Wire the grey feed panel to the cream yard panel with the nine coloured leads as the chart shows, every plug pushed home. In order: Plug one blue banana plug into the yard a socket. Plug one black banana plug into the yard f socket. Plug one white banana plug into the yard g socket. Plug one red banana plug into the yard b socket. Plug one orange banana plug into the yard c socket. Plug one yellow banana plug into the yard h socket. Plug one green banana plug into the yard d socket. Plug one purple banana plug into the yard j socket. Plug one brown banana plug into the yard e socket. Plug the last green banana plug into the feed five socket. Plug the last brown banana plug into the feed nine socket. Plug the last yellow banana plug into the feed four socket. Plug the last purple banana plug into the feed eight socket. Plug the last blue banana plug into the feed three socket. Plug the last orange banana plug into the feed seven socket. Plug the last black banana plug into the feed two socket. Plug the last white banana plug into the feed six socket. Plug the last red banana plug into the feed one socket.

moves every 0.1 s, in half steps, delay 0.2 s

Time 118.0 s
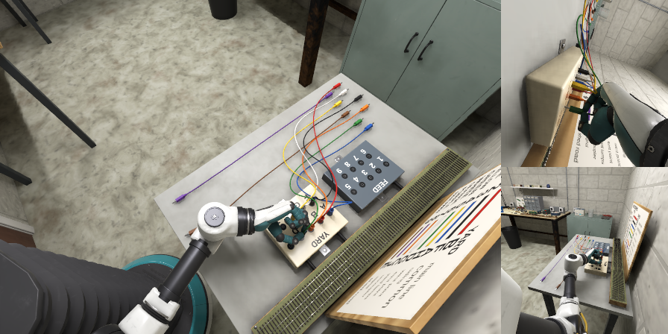C561 R525654286577533446560488579000t517539606i519553608m506545563r490543555l478542550e429636227

R497518497
R497520497
R497522497
R499524497497500501500
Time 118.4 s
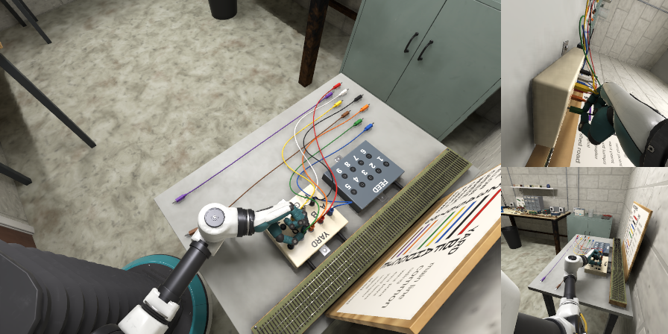C561 R525655286578533446560487579000t516539606i519553608m506545563r490543555l478542550e429636227

hold
hold
R497516497
hold
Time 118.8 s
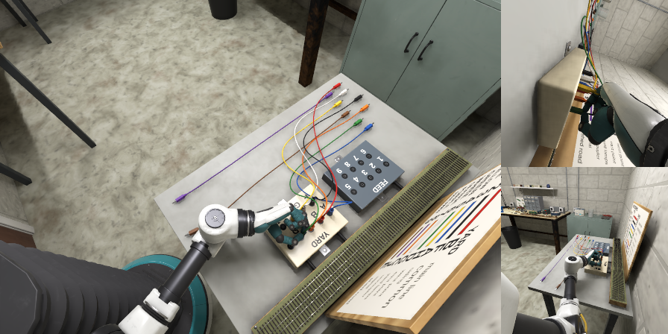C561 R525656286578533446560487579000t516539606i519553608m506545563r490543555l478542550e429636227

hold
R496508498
R496500498
R497494501
R497492501
R497492501
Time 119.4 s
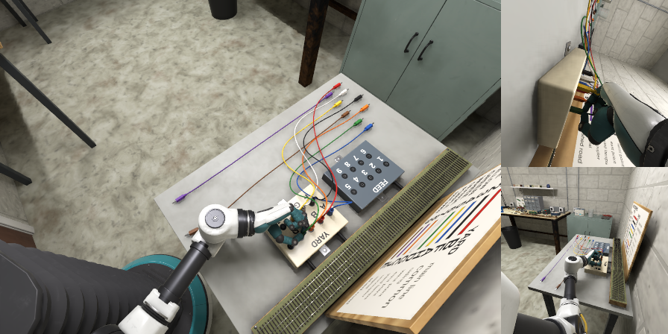C561 R525656286577533446560488579000t517539606i519553608m506545563r490543555l478542550e429636227

hold
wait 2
R496496500t502513492l500499501
Rt502509494i502493495m500500502r500499502
R495496502t501500498i500502498m500499504r500499504l501498505
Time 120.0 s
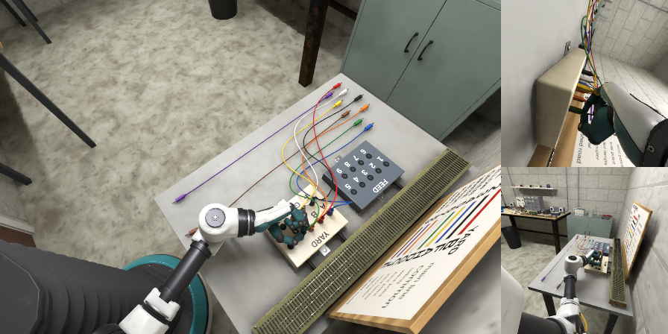C561 R525656286577533446560489579000t517538607i519553608m506545563r490543555l478542550e429636227

R492492503t501494501i499508500m500499509r500498508l502497506
R484484508498498504500t500494501i499508500m500500507r500499505l501498507
R473474513500494511500t500494500i498508501m500500506
R454470522500486526500t500498499i499504500m500499504r500500502
